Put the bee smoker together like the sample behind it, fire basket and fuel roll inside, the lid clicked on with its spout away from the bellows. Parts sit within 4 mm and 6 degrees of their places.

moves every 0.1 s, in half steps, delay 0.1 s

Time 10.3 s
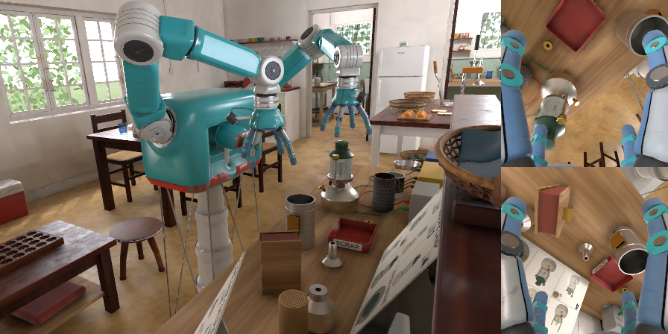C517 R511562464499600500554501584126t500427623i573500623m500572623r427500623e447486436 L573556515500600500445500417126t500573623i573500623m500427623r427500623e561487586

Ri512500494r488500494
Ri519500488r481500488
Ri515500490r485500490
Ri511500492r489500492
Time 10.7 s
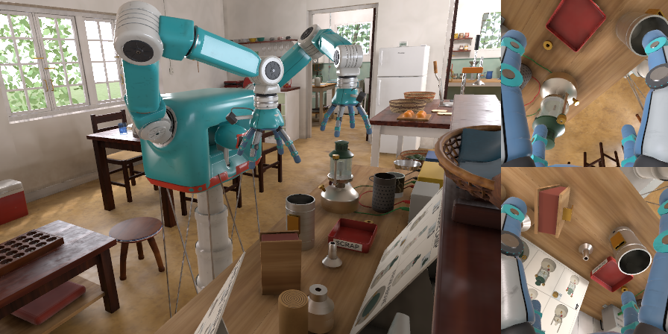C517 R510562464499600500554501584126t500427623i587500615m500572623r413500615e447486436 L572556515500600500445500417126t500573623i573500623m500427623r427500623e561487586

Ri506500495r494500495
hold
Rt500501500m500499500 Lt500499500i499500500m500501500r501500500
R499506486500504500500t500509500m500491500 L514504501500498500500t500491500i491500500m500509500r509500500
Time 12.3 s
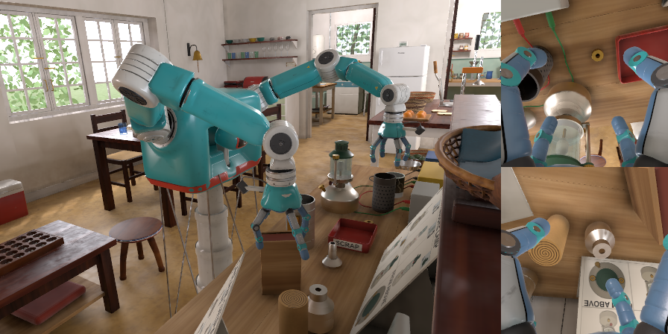C517 R515594412500600500594500533075t500451623i596500609m500540623r404500609e450506423 L617588535500600500509500400096t500555623i554500623m500446623r446500623e575509589

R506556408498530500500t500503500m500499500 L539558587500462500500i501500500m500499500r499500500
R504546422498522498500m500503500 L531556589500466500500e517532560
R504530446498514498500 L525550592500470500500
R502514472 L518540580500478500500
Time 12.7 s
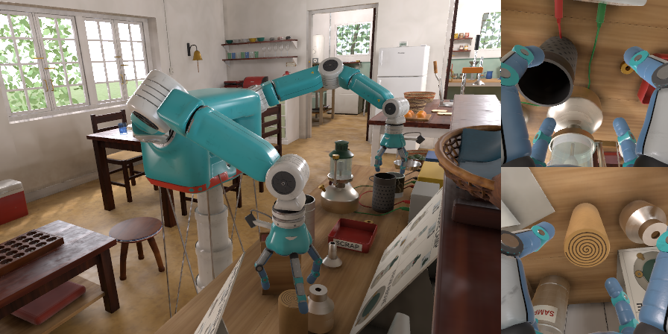C517 R517607393500600500599500513075t500455623i595500609m500543623r405500609e458520420 L626602556500600500538500408098t500555623i556500623m500444623r444500623e581518604

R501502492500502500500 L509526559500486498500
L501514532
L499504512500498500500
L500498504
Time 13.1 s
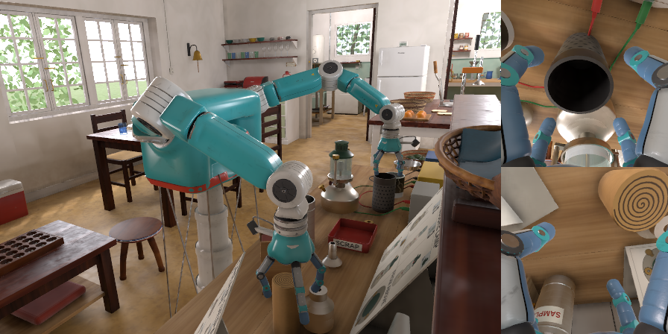C517 R517607391500600500599500512076t500455623i595500610m500545623r405500609e458522420 L628606564500600500544500410098t500555623i556500623m500444623r444500623e581519609

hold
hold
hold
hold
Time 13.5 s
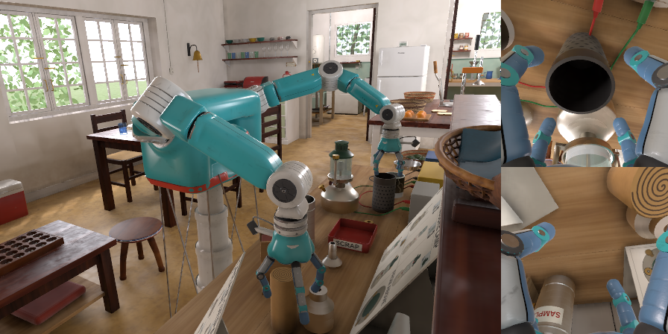C517 R517607391500600500599500512076t500455623i595500610m500545623r405500609e458522420 L628606564500600500544500410098t500555623i556500623m500444623r444500623e581519609

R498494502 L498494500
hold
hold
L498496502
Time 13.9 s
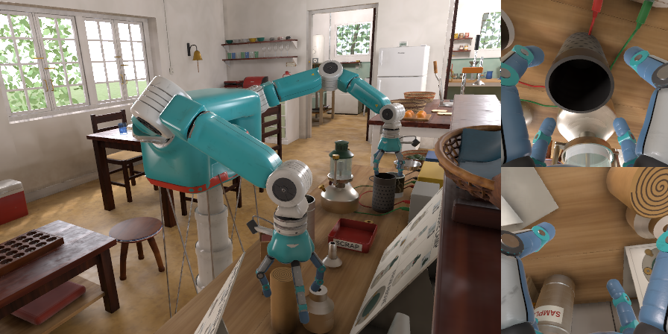C517 R517607392500600500599500512076t500455623i595500610m500545623r405500609e458521420 L628606564500600500544500410098t500555623i556500623m500444623r444500623e581519609

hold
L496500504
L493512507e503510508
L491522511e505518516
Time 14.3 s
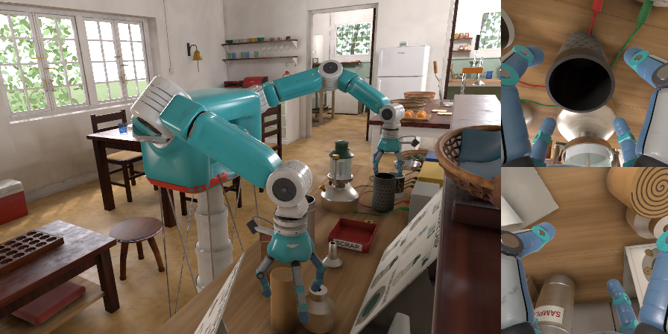C517 R517607391500600500599500512076t500455623i595500610m500545623r405500610e458521420 L627607564500600500544500410098t500555623i556500623m500444623r444500623e581520610

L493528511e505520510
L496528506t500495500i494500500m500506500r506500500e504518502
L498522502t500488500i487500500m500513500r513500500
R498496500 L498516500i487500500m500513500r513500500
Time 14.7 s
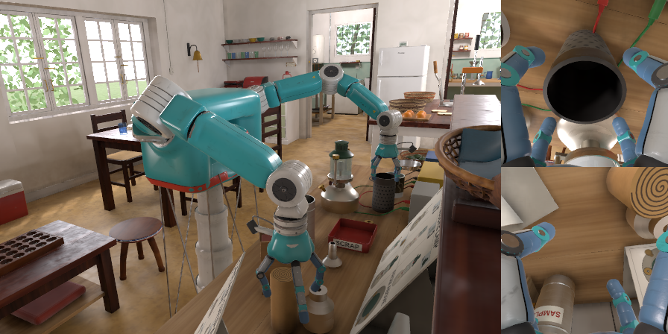C517 R517607391500600500599500512076t500455623i595500610m500545623r405500610e458521420 L626613566500600500544500410088t500550623i551500623m500449623r449500623e582523611

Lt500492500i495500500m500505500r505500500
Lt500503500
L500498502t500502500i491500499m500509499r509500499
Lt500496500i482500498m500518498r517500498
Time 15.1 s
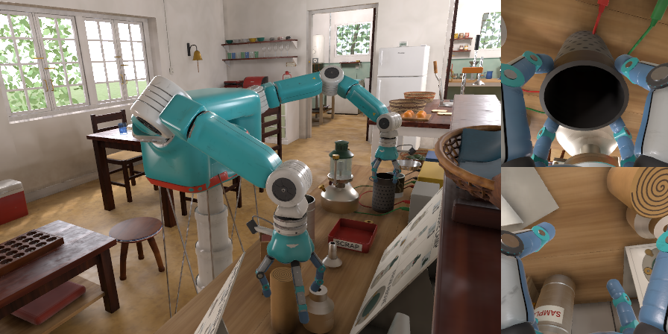C517 R517607391500600500599500512076t500455623i595500610m500545623r405500610e458521420 L626614565500600500544500410080t500547623i546500623m500454623r454500623e582524611

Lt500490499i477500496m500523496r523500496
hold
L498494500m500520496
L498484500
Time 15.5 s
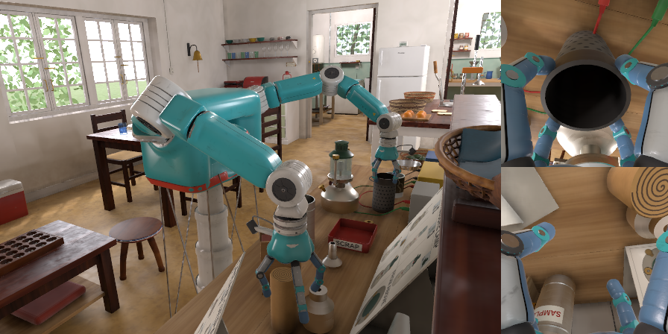C517 R517607391500600500599500512076t500455623i595500610m500545623r405500609e458521420 L626614566500600500544500410075t500546623i544500623m500457623r456500623e582524611

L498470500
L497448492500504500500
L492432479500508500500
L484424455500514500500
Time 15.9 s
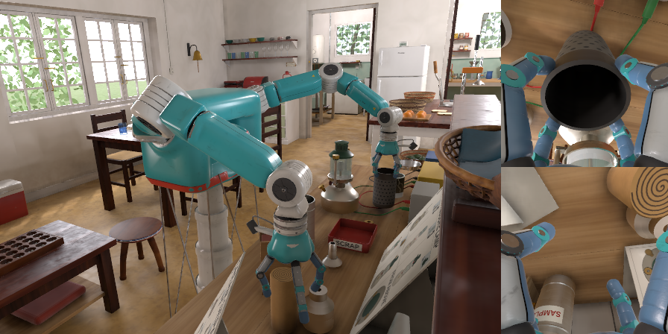C517 R517607391500600500599500512076t500455623i595500610m500545623r405500609e458521420 L626607564500600500543500410075t500546623i544500623m500457623r456500623e582521612

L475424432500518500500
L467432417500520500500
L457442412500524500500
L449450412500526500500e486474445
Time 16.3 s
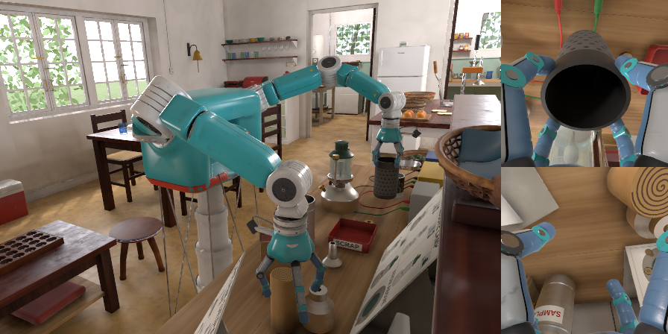C517 R517607391500600500599500512076t500455623i595500610m500545623r405500610e458521420 L621592549500600500530500405075t500546623i544500623m500457623r456500623e580515606

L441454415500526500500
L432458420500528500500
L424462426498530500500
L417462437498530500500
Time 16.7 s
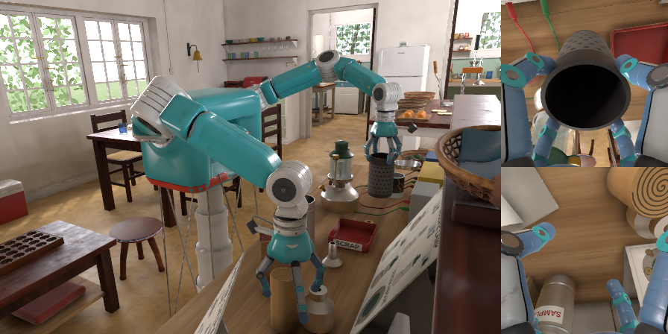C517 R517607391500600500599500512076t500455623i595500610m500545623r405500609e458521420 L608584531500600500510500400075t500546623i544500623m500457623r456500623e577509595

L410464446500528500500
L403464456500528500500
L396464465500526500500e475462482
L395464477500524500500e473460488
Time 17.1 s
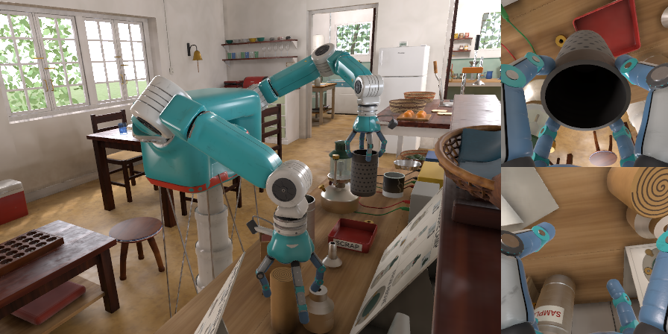C517 R517607391500600500599500512076t500455623i595500610m500545623r405500609e458521420 L585576519501600500486500401075t500546623i544500623m500457623r456500623e572501588

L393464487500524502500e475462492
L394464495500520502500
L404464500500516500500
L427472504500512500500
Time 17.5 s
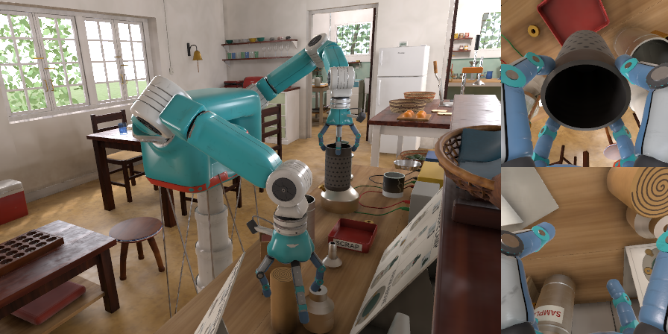C517 R517607391500600500599500512076t500455623i595500610m500545623r405500610e458521420 L563569517500600500471500404075t500546623i544500623m500457623r456500623e566493587

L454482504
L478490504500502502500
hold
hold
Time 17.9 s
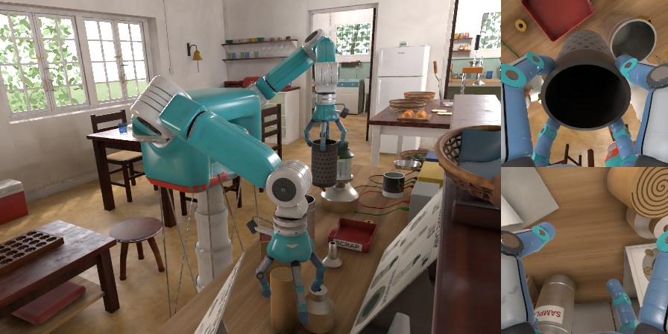C517 R517607391500600500599500512076t500455623i595500610m500545623r405500610e458521420 L557567518500600500468500405075t500546623i544500623m500457623r456500623e565491587

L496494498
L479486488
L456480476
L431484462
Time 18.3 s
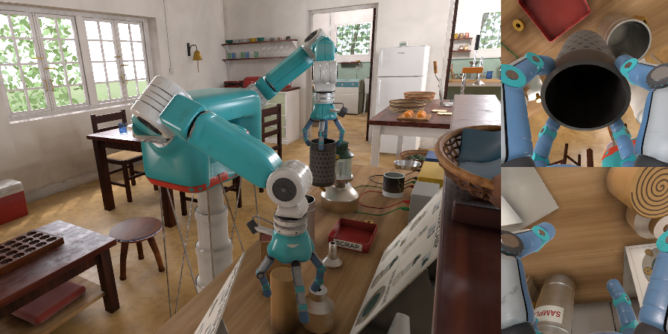C517 R517607391500600500599500512076t500455623i595500610m500545623r405500610e458521420 L553565515500600500468500405075t500546623i544500623m500457623r456500623e563490584

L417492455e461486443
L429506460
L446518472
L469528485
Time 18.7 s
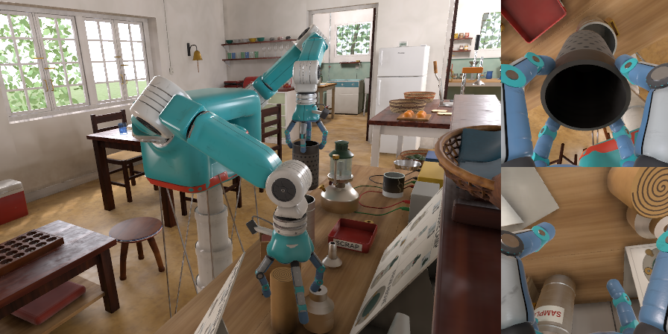C517 R517607391500600500599500512076t500455623i595500610m500545623r405500610e458521420 L538567507500600501468500405075t500546623i544500623m500457623r456500623e556489573

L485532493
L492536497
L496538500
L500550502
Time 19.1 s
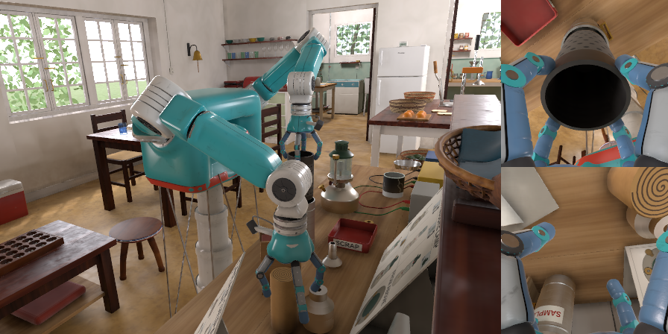C517 R517607391500600500599500512076t500455623i595500610m500545623r405500610e458521420 L536575505500600500468500405075t500546623i544500623m500457623r456500623e556492569

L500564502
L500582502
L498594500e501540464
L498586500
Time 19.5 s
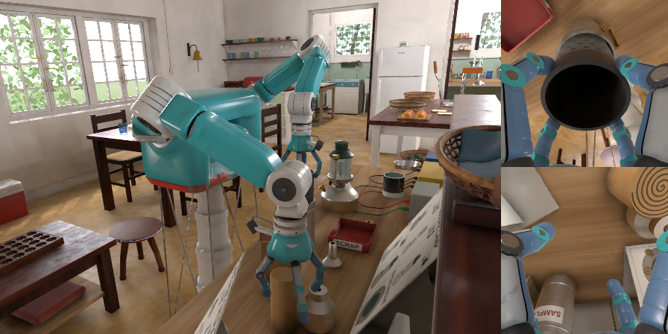C517 R517607391500600500599500512076t500455623i595500610m500545623r405500610e458521420 L537593505499600500468500405075t500546623i544500623m500457623r456500623e558500563

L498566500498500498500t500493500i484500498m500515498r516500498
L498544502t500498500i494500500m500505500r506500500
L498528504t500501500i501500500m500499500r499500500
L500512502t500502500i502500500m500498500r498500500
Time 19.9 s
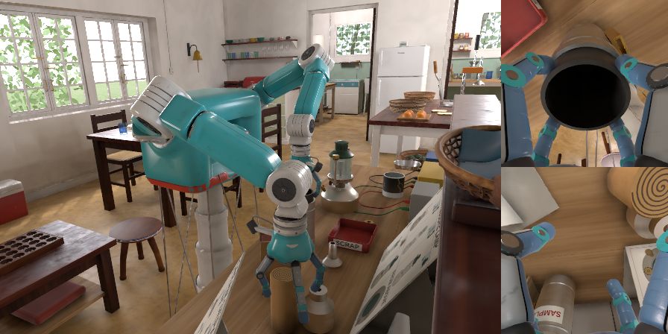C517 R517607391500600500599500512076t500455623i595500610m500545623r405500610e458521420 L536604505500600500468500405077t500547623i545500623m500456623r455500623e558505559

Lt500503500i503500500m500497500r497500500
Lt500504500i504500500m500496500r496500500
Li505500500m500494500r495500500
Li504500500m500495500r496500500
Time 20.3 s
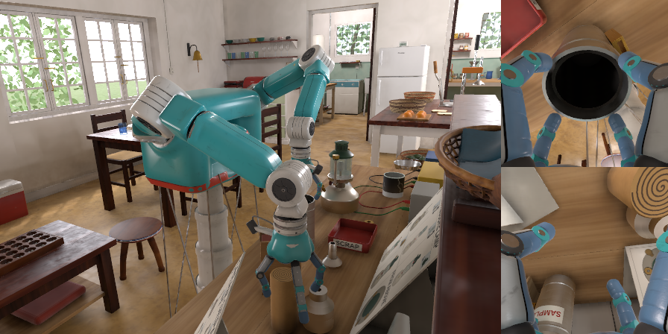C517 R517607391500600500599500512076t500455623i595500610m500545623r405500610e458521420 L537605505500600500468500405085t500551623i549500623m500452623r451500623e558506559

hold
R497496508500494500500 L498490502m500498500
R494494528498478500500 L498466502
R492490548498458500500 L500438504
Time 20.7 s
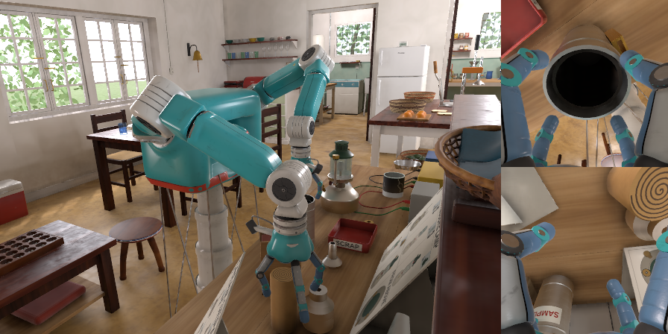C517 R517607394500600500598500519076t500455623i595500610m500545623r405500610e457520420 L537602506500600500468500405089t500551623i551500623m500449623r449500623e558504560

R491486559500438500500 L503412510
R491488561500426500500 L510400523
R491494561500420500500 L523400542
R491502559500428500500e490488501 L531414559
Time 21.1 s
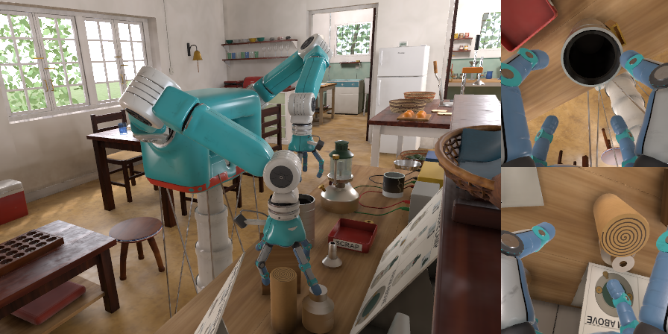C517 R515605406500600500575500566076t500455623i595500610m500545623r405500610e452516420 L539583510500600499468499405089t500551623i551500623m500449623r449500623e559494572

R492510548500448500500 L540430574
R495512534500468500500 L545444582e518472598
R497508518500484500500 L551456586e518480602
L553466591502500500500e518492604
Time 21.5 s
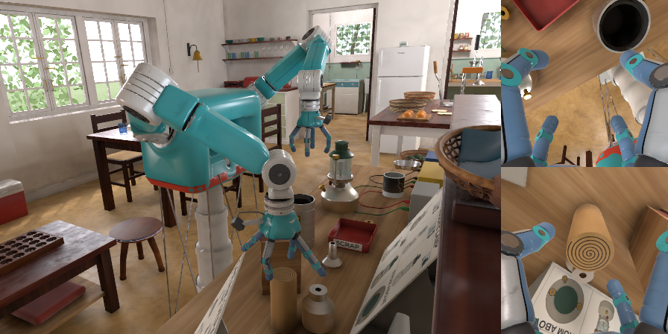C517 R514608414500600500554500584076t500455623i595500610m500545623r405500610e452515420 L549570527500600499468499405089t500551623i551500623m500449623r449500623e563488593

L552476595e515502606
L552484597e509510607
L554490595e505516607
L554494595e502524602
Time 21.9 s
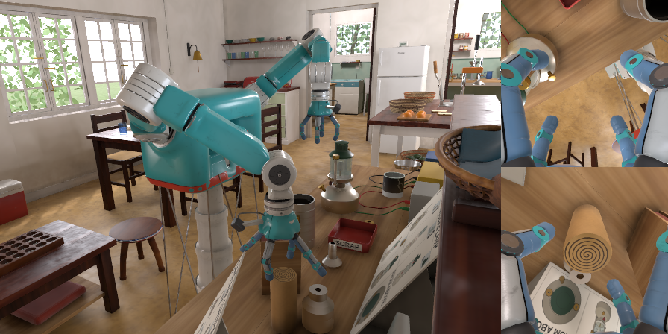C517 R514608414500600500554500584076t500455623i595500610m500545623r405500610e452515420 L561567548500600500468500405089t500551623i551500623m500449623r449500623e565489617

L553498593e498530598
L547504586e493530588
L535504563
L521502538
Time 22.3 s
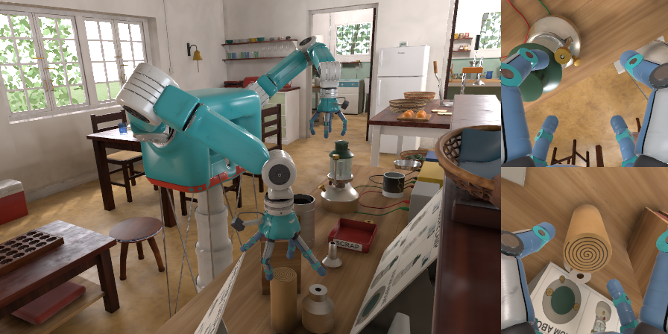C517 R514608414500600500554500584076t500455623i595500610m500545623r405500610e452515420 L571567564500600499468500405089t500551623i551500623m500449623r449500623e564494633

L509500517502500500500
hold
hold
R504514504t500502500i501500499m500498500r499500499
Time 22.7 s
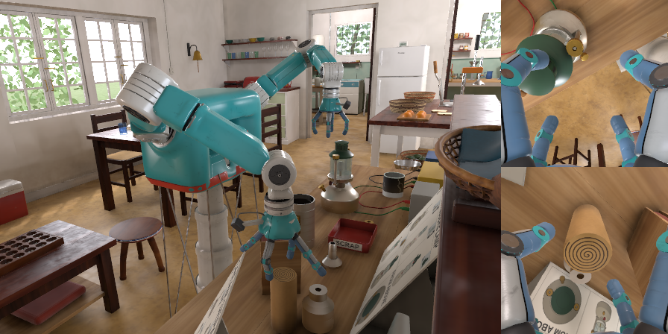C517 R514608414500600500554500584076t500455623i595500610m500545623r405500610e452515420 L573568567500600500468500405089t500551623i551500623m500449623r449500623e564496637

R509530509t500510500m500490500
R507534507t500512500m500488500
R502528502t500502500m500497500
R498514500t500506498i500500499m500491498r500500499
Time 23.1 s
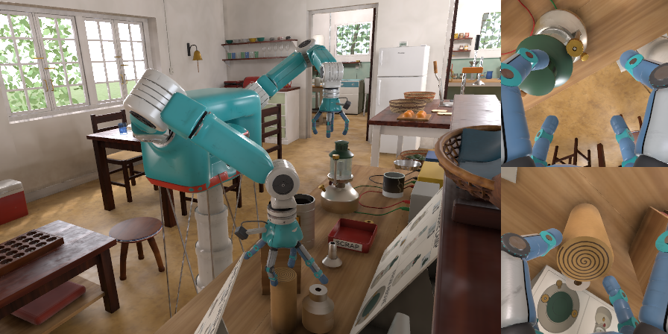C517 R515614415500600500554500584058t500464624i595500610m500536623r405500610e456519420 L573568567500600500468500405089t500551623i551500623m500449623r449500623e564496637

Rt500502500i502500498m500499500r498500498
Rt500506499i501500499m500493499r499500499
Rt500508499i499500501m500490498r501500501 L500498502
Ri496500503m500489497r504500503
